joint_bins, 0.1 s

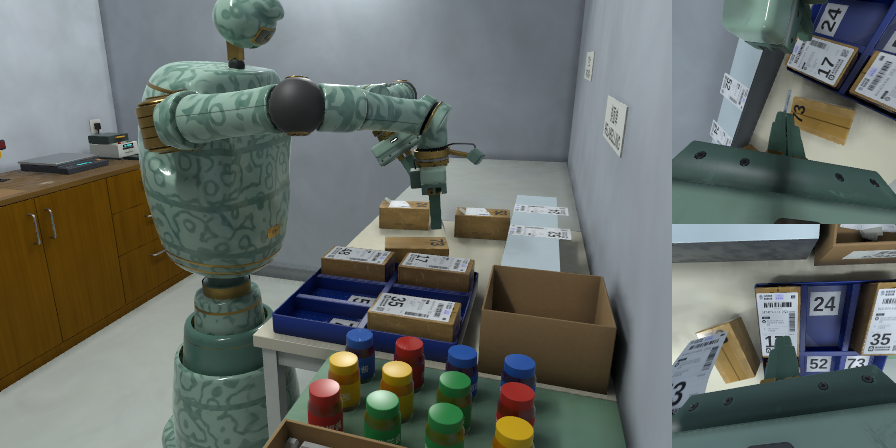R joints 108 14 -104 78 124 -92 -104, 562 -45 161, 9 3 -100, 24 -97 0, 0. L joints 101 31 -89 123 92 -108 48, 498 75 219, 58 -6 -81, -80 -22 -55, 0. Torso joints 292. Base. Camera 776 -1043 475, -38 88 -30, 92 39 -2

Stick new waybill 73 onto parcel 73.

128 128 128 128 128 128 128 0 128 128 128 128 128 128 128 0 128 128 127 131
